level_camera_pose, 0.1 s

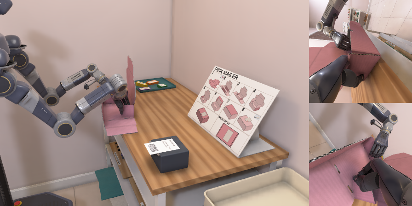R -168 534 1197, 31 93 19, -48 -1 88, 0, tips 29 41 121, 21 48 125, 5 38 120, -12 47 122, -27 49 109. L -224 538 1391, 66 75 10, -28 11 95, 4, tips 15 -44 122, 21 -62 123, 5 -65 124, -13 -66 121, -27 -69 109. Base. Camera 1419, 0 38 93, 100 0 0
R458634549531593519452499588000t500500500i500500500m500500500r500500500l500500500 L444634598566575510472511595004t500500500i500500500m500500500r500500500l500500500 B500500500

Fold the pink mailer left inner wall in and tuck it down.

R458634549531593519452498588000t492529484i498475486m501496497 L444634597567574509474511596000t506466479i500510497m500506498r501507498l500501500
